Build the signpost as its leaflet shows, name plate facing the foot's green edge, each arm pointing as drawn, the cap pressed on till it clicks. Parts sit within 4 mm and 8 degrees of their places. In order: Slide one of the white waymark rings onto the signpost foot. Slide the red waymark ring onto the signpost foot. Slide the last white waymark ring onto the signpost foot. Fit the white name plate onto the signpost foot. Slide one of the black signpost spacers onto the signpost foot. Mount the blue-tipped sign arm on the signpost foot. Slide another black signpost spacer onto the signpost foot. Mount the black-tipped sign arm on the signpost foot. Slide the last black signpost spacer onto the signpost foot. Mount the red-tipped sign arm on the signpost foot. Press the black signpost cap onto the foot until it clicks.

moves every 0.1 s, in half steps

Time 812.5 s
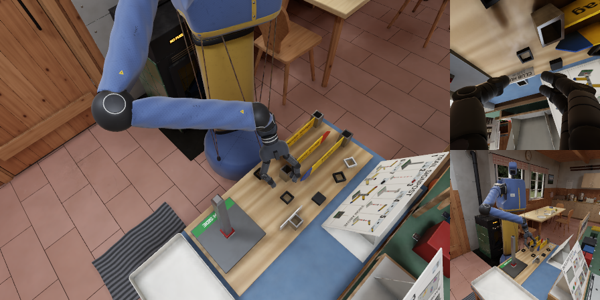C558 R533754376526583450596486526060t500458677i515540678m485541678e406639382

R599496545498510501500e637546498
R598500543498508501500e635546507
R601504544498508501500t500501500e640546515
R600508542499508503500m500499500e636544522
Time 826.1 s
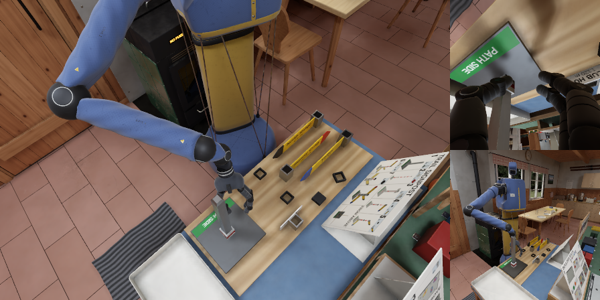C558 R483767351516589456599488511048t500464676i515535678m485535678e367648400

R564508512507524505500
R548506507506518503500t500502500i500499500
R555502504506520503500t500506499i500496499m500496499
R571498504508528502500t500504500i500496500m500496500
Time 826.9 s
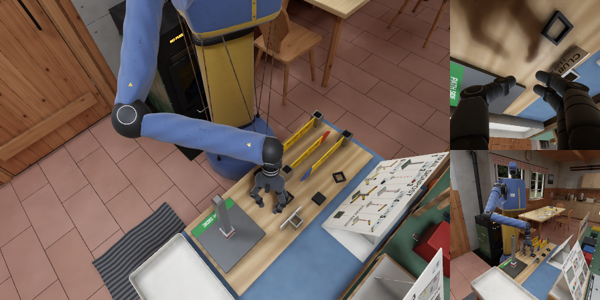C558 R517767354496594466593491465035t500471677i515529678m485528678e413657388

R578482500509536500500t500503500i500497500m500497500e636452469
R575482499510536497500t500503499i500499500m500498499e629448476
R568482498510532497500t500505499i500497500m500495499e616448483
R559484499508528498500t500504500i500495500m500495500e603448488
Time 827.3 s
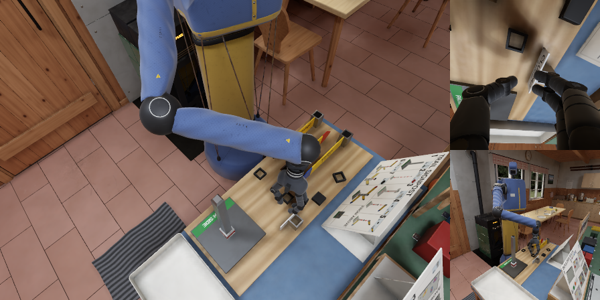C558 R533764353490596475581493442029t500475676i515527678m485525678e439645382

R552490498508526498500e594462495
R547498499507524496500i500495500e584478503
R535520501505518497500t500502500i500498500m500498500e574492509
R523534501501512497500t500501500i500498500m500499500e563498510
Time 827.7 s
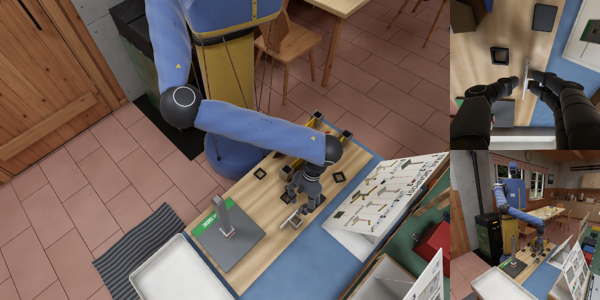C558 R544765353488598482569495428021t500478676i515521678m485521678e454638382

R510526501501506497500t500503499i500498499m500497499e542504509
Rt500500501i500499500m500501500
Rt500499500m500501500
hold
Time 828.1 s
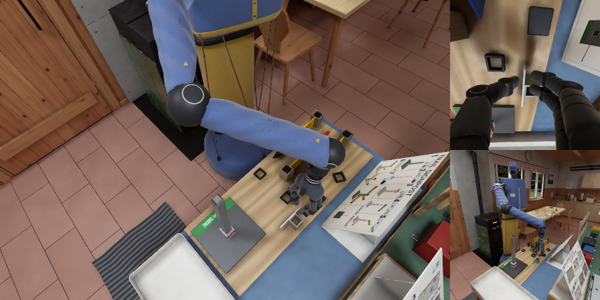C558 R546768353488598482567495426019t500479677i515520678m485520678e457637382

hold
hold
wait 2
R496498500
hold
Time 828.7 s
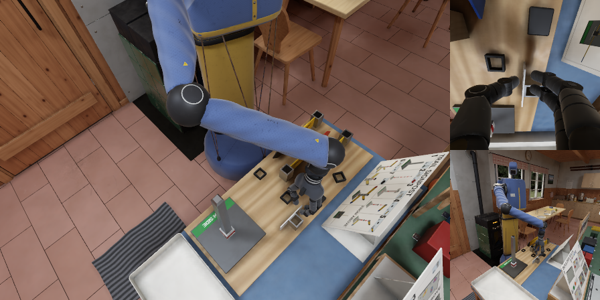C558 R546768352488598482567495426021t500478676i515520678m485521678e457637382

hold
hold
R499518503t500501500i500499500m500499500
R499538503t500505499i500496499m500496499
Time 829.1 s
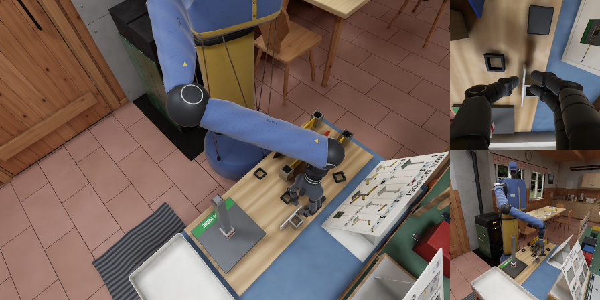C558 R546769352488598482567495426021t500478676i515520678m485521678e458638382

R499542503t500503499i500498499m500498499
R498530501t500509497i500493498m500493498
R497516502t500501500i500499500m500499500
Rt500506498i500496499m500496499
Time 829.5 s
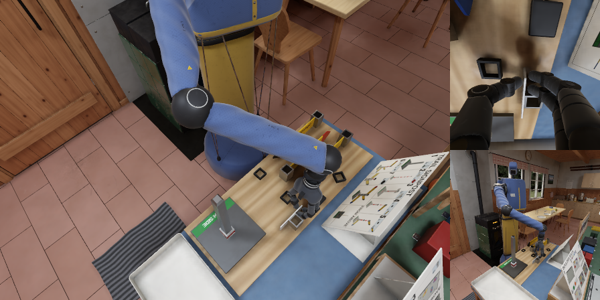C558 R546777352488598482567495426009t500484674i515515676m485516676e459643384

Rt500495503i500504502m500503502
Rt500500502i500499502m500499502
R499498503t500500502i500498501m500498501
Rt500504500i500495500m500495500
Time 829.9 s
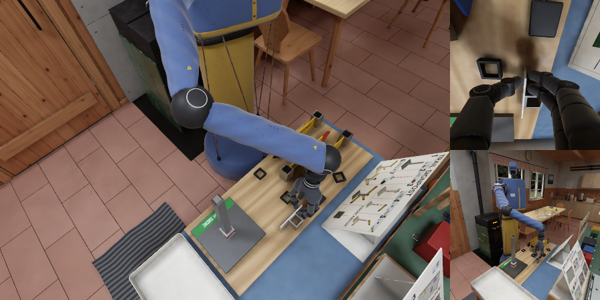C558 R546777352488598482567495426009t500484677i515515678m485515678e459643384

Rt500505500i500494500m500494500
Rt500505500i500495500m500495500
Rt500505500i500495500m500495500
Rt500504498i500496498m500496498
Rt500514493i500488495m500489495
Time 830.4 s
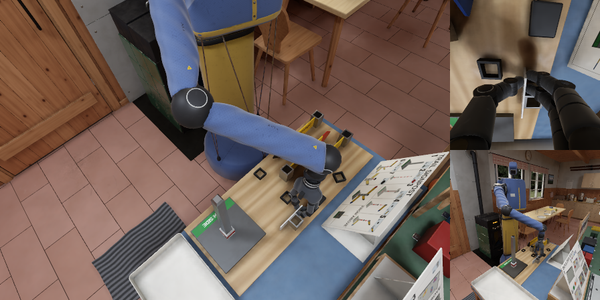C558 R546777352488598482567495426001t500487677i515511679m485511679e459643384

Rt500524486i500481490m500481490
Rt500527484i500479489m500479489
Rm500479490
R497492502t500526486i500479490
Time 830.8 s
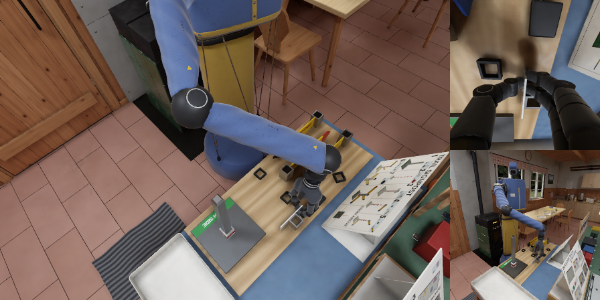C558 R546777352488598482567495426000t500489675i515509677m485509677e459643384

R497466502
R497438502e511472491
R497420502e511454487
R492412498e515430482
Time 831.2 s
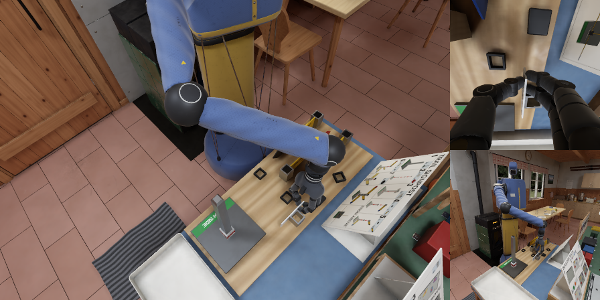C558 R546763353489598482567494426000t500489676i515509677m485510678e456636381

R479410491e509408479
R466410485e498410480
R454410480501502502500e488410484
R447410475e479410487
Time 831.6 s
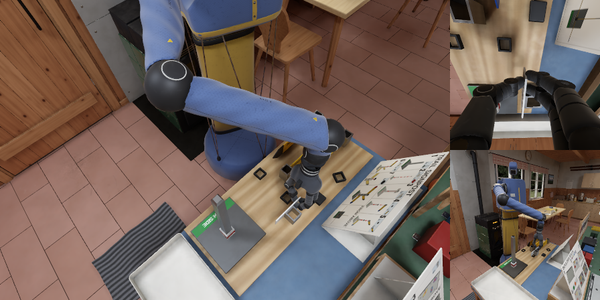C558 R538744349489598481567494426000t500489676i515509677m485510678e451614376

R447410475e469428490
R447412475500500500500e459440493
R447412475
R447410475e477418499
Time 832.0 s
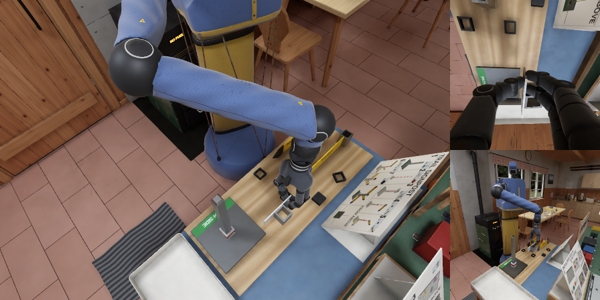C558 R527725343489598481567493426000t500489676i515509677m485510678e439597374

R446414478e479416503
R449408474e468436504
R447412475e462448506
R442412475e474426510
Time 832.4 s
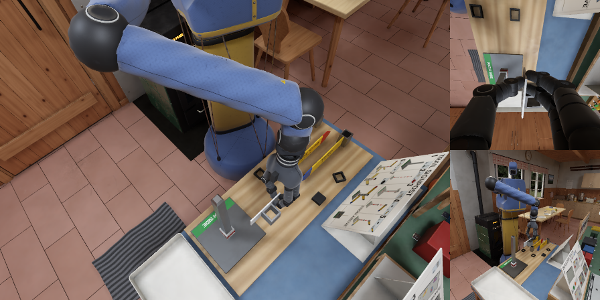C558 R516705337489598481567493426000t500489676i515509677m485510678e428579375

R441416481e473428513
R440416483e461448513
R434422489500500500500e460440518
R425426494e458428524
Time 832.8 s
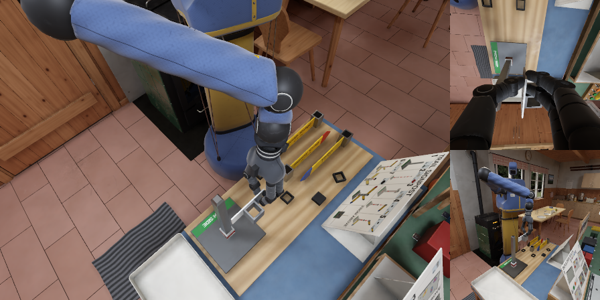C558 R502688334490598481567493426000t500489676i515509677m485510678e415562379

R417434503498502501500e448448522
R412446511497502499500e431472520
R407464523e422488521
R409480533500500500500e427496521
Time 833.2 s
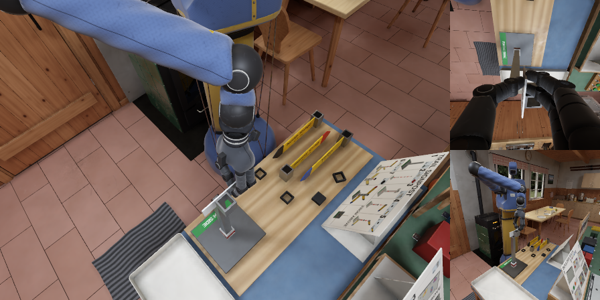C558 R486678336491597480567491426000t500489676i515509677m485510678e396552386

R425494533500500500500e444506515
R449500527e465510508
R475504516e495510498
hold
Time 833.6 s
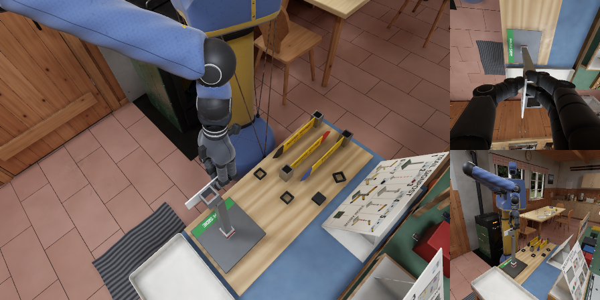C558 R474678342491597480567491426000t500489676i515509677m485510678e384552390

hold
hold
R509512511497500499500
R519526521496498500500
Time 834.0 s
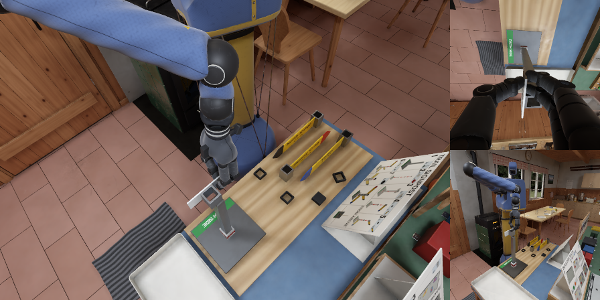C558 R476680343491597479567490426000t500489676i515509677m485510678e385552389

R517532518
R508532509
R500532504499500498500
R495536503e515526487
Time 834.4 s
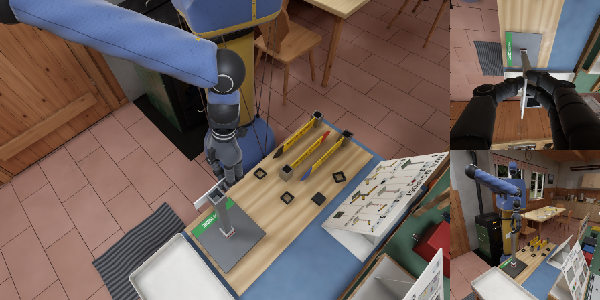C558 R478687345491597478567490427000t500489676i515509677m485510678e388557387

R495554503e522534483
R497572504e527548478
R497586502e526558476
R497588502e524562477
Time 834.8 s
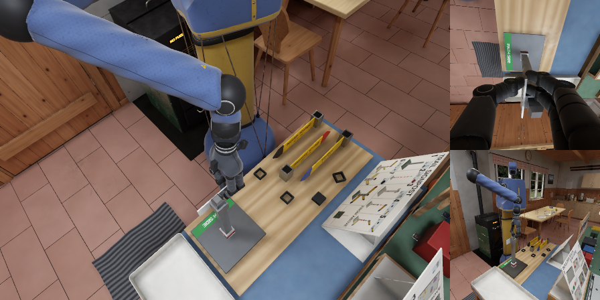C558 R478701345491597478567490427000t500489676i515509677m485510678e391565384

R497590502e527564478
R497590504e529566479
R497590504e524566482
R497588504e525568484
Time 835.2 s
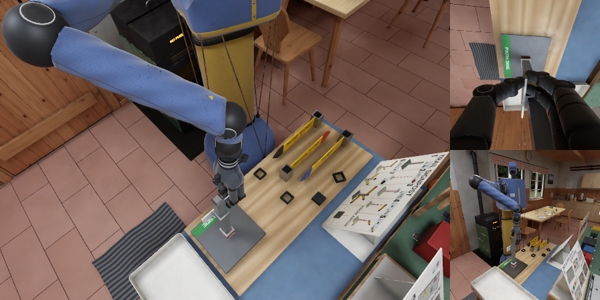C558 R478724345491597478567490427000t500489676i515509677m485510678e395577380

R497590502e526568485
R497590502e527568487
R497590502e528568489
R497590504t500525487m500478489
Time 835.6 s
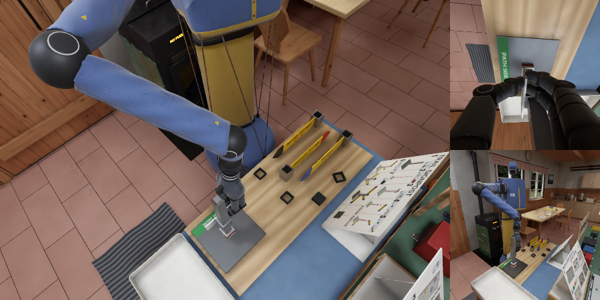C558 R477745345490597478567490427000t500489676i515509677m485510678e400591377

R497586504e511588496
R497580504e493606504
R497560502e492592507
R496540500t500519490i500484492m500483492e500558504
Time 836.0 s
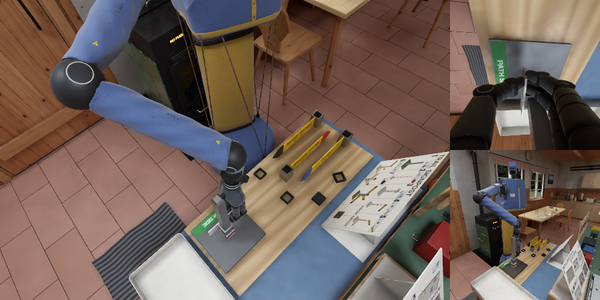C558 R477761345490597478567490427000t500489676i515509677m485510678e398609378

R497520504t500507497i500494498m500494498
R499504503t500499500i500501500m500501500
Rt500498500i500502500m500502500
Rt500497500i500503500m500503500
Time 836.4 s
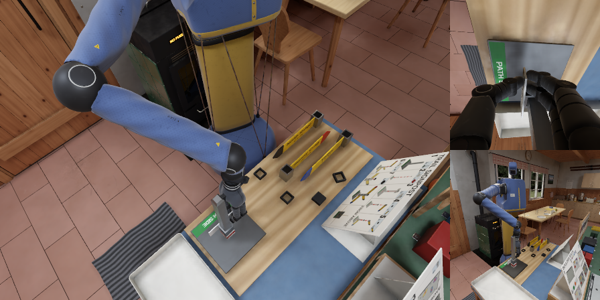C558 R477762345491597477567489427003t500487676i515512678m485512678e398612378

Rt500496500i500504500m500504500
Rt500494500i500506500m500506500
hold
hold
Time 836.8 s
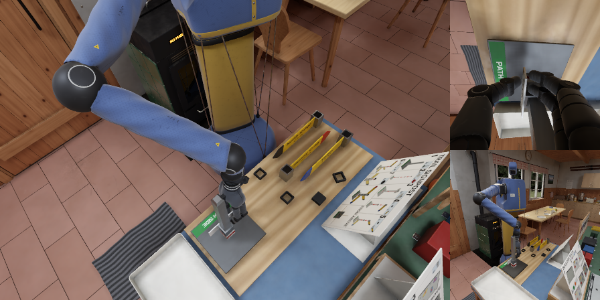C558 R477762345491597477567489427014t500481676i515517678m485517678e398612378

hold
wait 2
R504468507t500498500i500502500m500502500
R512442516500496500500t500496500i500505500m500504500
R518452531497486502500m500504500e519474494
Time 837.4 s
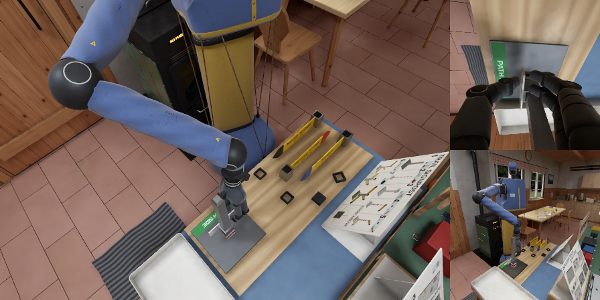C558 R479756346491597477568489428018t500479676i515519678m485519678e397608378

R524480542496476505500t500496500i500504500m500504500
R526500545494470506500i500503500m500503500
R524512546492468507500t500496500i500504500m500504500
R523514545491466505500
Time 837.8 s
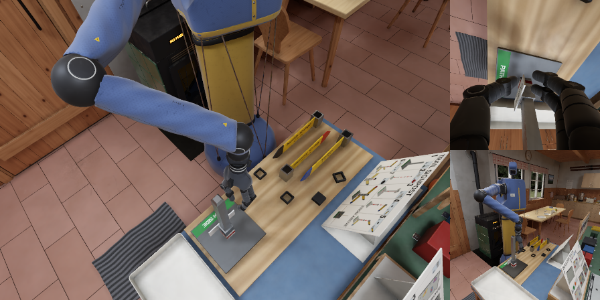C558 R485754355493595471582489444027t500475676i515524678m485524678e402607377

R524514546493466504500t500496500i500504500m500504500e520528498
R522514547492466502500e516528500
R521512546492468502500t500496500i500504500m500504500e520520498
R524512546491468500500e507538505
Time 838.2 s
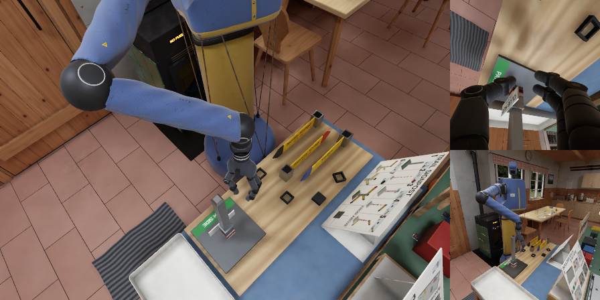C558 R490757364498593464593489465034t500471676i515527678m485527678e405610377

R523514545489466501500t500496500i500504500m500504500e490548506
R521514546491466500500e495542507
R523514545490468499500t500497500i500503500m500504500
R523514545490466499500e489536509
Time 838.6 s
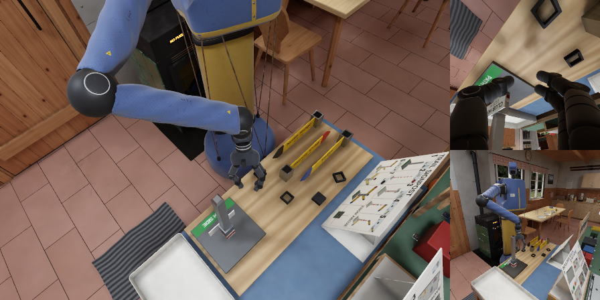C558 R496760373506591459599489490042t500467676i515531678m485531678e404618378

R524514546492466498500t500496500i500504500m500504500e474546515
R523514545491468496500i500503500e473538513
R521514546491466496500t500496500i500504500m500504500e468538516
R523514545491466496500e461544520
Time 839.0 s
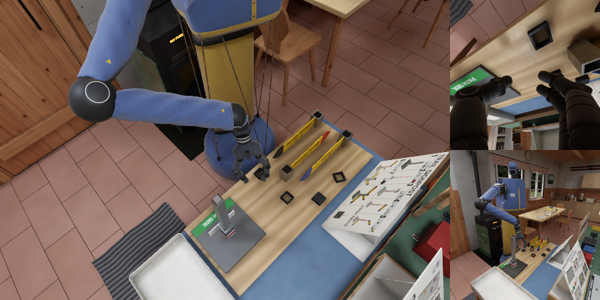C558 R502763383518588455598489517049t500463676i515535678m485535678e398626381

R523518545492466493500t500497500i500504500m500503500e455544523
R523524545492466493500e449554529
R521530541492468493500t500497500m500502500e451564535
R515538531493476492500e458564535
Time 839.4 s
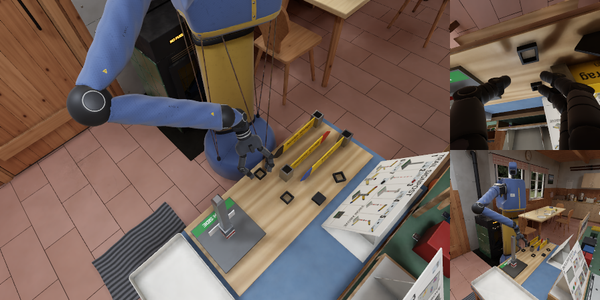C558 R508769393532584456589489544056t500460676i515539678m485538678e388638387

R508542518496484493500e469556531
R503528510497492495500e485534518
Re495514507
hold
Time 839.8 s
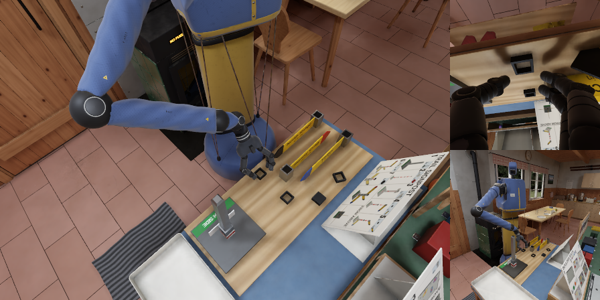C558 R510775396536583457586489550058t500459676i515539678m485539678e384646391

hold
R497516502m500499500
R497532502t500503500i500497500m500497500
R497530502
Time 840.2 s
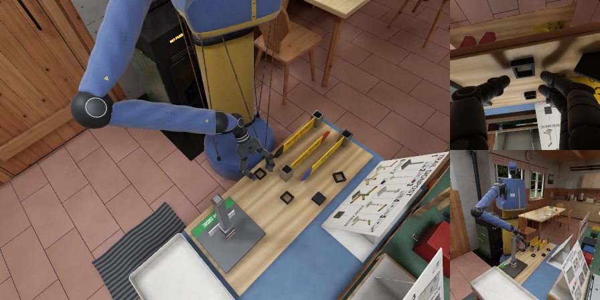C558 R509778396537582457586488550057t500459676i515539678m485538678e384648392

R497520502e512508498
Rt500506499i500495499m500495499
Rt500501500i500498499m500498499
R498502501t500504499i500496499m500496499
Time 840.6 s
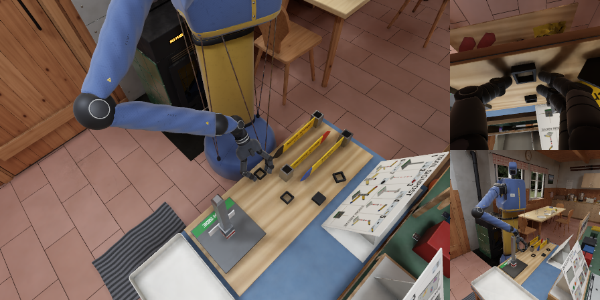C558 R509781396537582457586488550049t500463676i515535678m485535678e385649392

Rt500507499i500494499m500494499
Rt500509499i500493499m500493499
Rt500508499i500494499m500493499
Rt500507499i500494499m500494499
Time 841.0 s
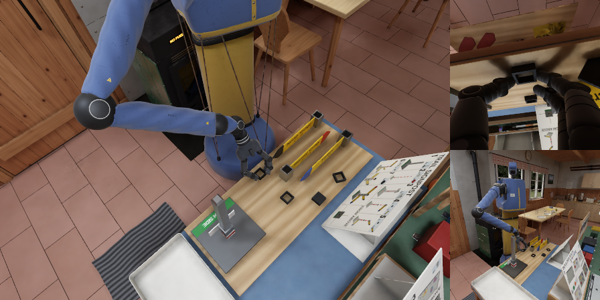C558 R509781396537582457586488550036t500470675i515530677m485527676e385649392

Ri500492499m500495500
Rt500506499m500496500
Rt500506499i500491499
Rt500507499i500490499m500498500
Rm500498500
Rt500508498
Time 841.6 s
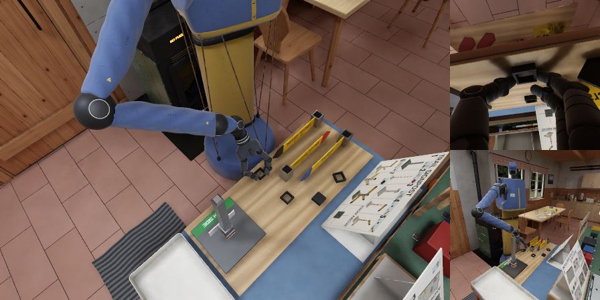C558 R509781396537582457586488550033t500471676i515530678m485522676e385649392

R498484501i500489498m500498500
R497452499
R492426491e481456490
R485414478t500508498i500487497m500499500e475442489
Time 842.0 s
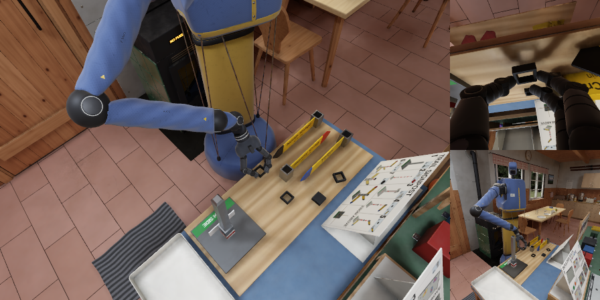C558 R509771395537582457586488550031t500472676i515530679m485520676e381644391

R480410465e467436491
R474410455e467432494
R471410449e468428495
R471410449e469428497
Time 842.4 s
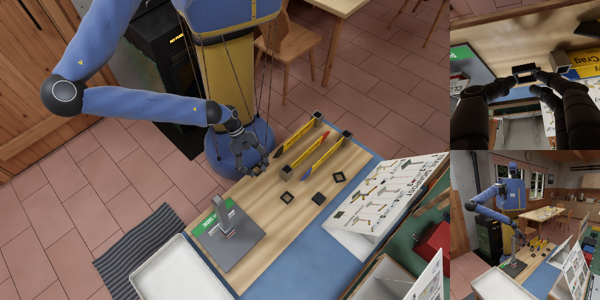C558 R504751386537582457585488550031t500472676i515530679m485519676e372629391

R471410449e472430500
R471410448e473430501
R473410449e473430501
R473410449
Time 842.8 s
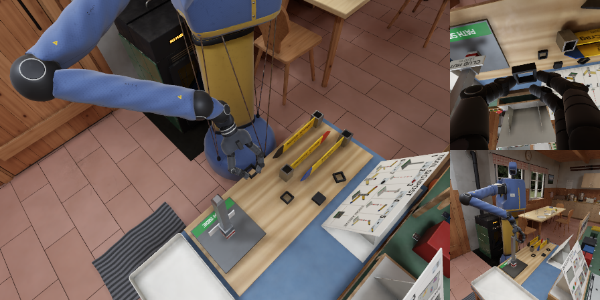C558 R498731374538582457585487551031t500472676i515530679m485519676e363613392

R472410447
R471410449
R471410449e480438509
R471410449
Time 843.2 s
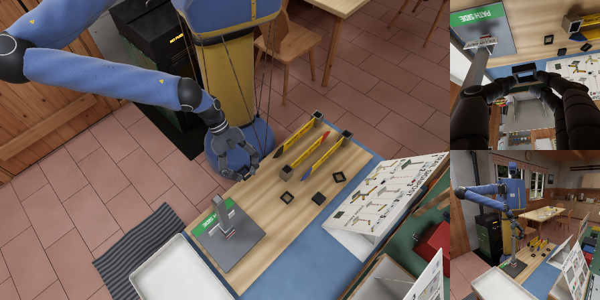C558 R493711363538582457585487550031t500472676i515530679m485519676e355600396

R471412448
R469414444501500502500
R467418441e485460513
R462422437e486462512
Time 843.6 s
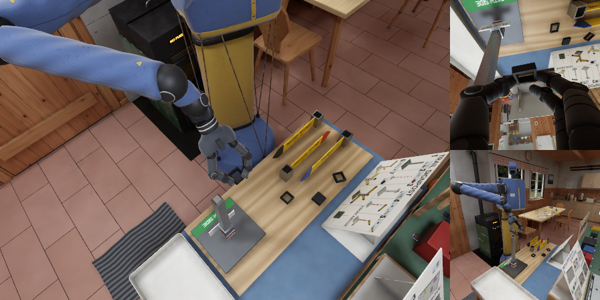C558 R486692350538582457585487551031t500472676i515530679m485519676e348590402

R457432432e486472512
R450448427e486484512
R453470433e488492511
R461494446
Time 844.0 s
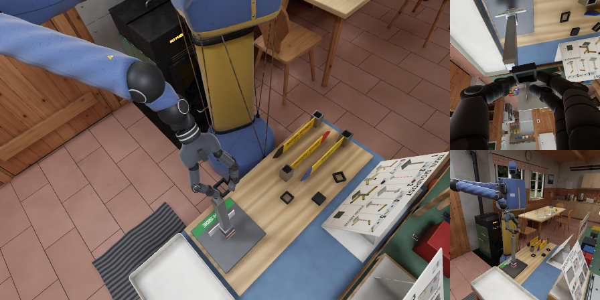C558 R476681335538582458585487551031t500472676i515530679m485519676e342585407

R472506467
R487504489
hold
hold
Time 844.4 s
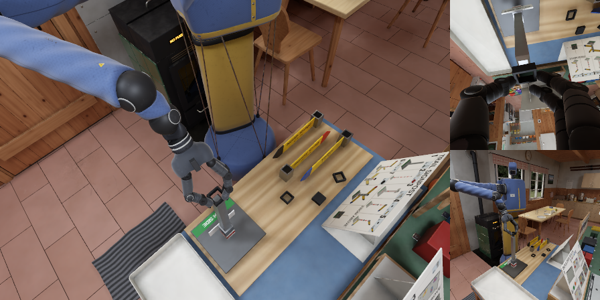C558 R473682330537582457585487551031t500472676i515530679m485519676e340585408

hold
hold
R499500503
hold
hold
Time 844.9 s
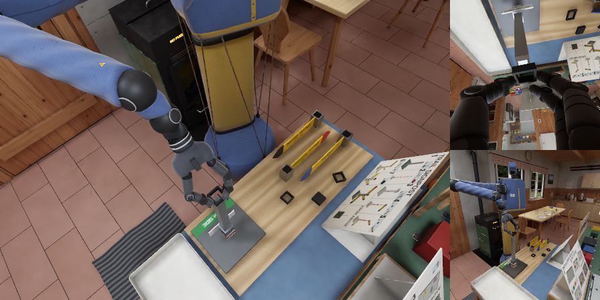C558 R473682330537582457585488551031t500472676i515530679m485519676e340586408

R495516503503500496500
R492534502506500494500
R492538502504500495500
R497536502
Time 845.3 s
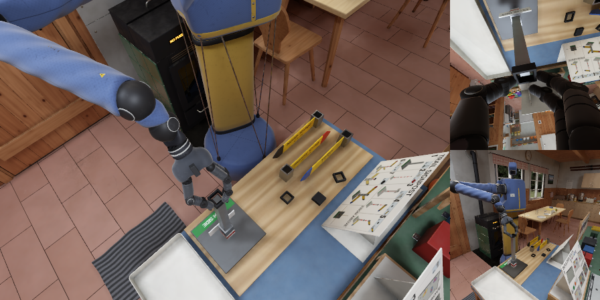C558 R472689330540582459585484550031t500472676i515530679m485519676e339589408

R497546504e518518483
R499562503e520524482
R498578501e522538478
R497592504e524544477
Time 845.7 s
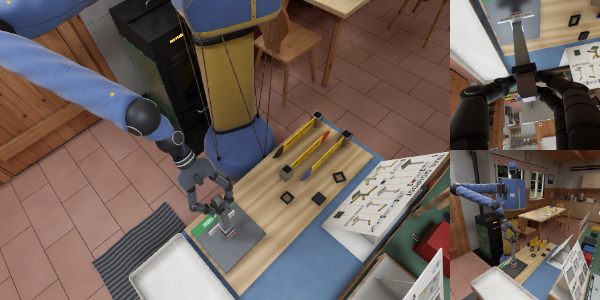C558 R472704330539583460585484550031t500472676i515530679m485519676e341594407

R497596504i500486496m500499500e525548479
R497594502e523548480
R497592504e529544479
R497594504e529546479
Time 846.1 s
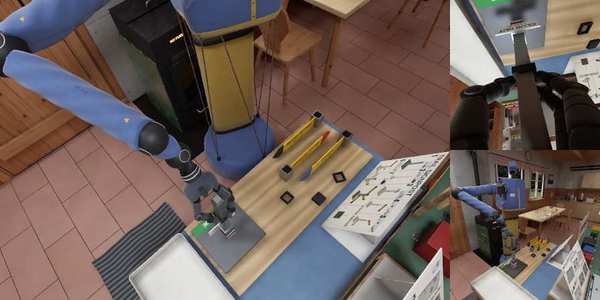C558 R472725330539583460585484550031t500472676i515530679m485519677e345603404

R497594504e532550480
R497596504e533556481
R497592504e533552481
R497584504e534550483
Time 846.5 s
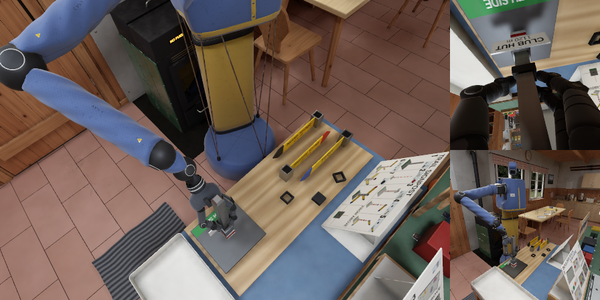C558 R472746331539583460585484550031t500471676i515530679m485519677e349613401

R497566504e531540485
R497544504t500506499i500490497e527530487
R497520504t500502500i500496499m500499500e519516489
R497506502t500499500i500501500m500501500
